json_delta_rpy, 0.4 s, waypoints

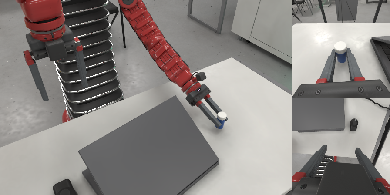R 685 -265 1075, 0 0 -100, 0 -100 0, 80. L 773 192 797, 89 18 -43, 20 -98 0, 26. Camera 1167 -332 1439, -65 38 -66, 51 86 -1

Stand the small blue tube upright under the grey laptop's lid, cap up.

{"right": {"position": {"x": -0.4, "y": -0.2, "z": 0.1}, "rotation": {"roll": 0.0, "pitch": -0.1, "yaw": 0.0}}, "left": {"position": {"x": -78.7, "y": -145.5, "z": 20.7}, "rotation": {"roll": 0.1, "pitch": -0.2, "yaw": -5.1}, "grip": 0.22}}
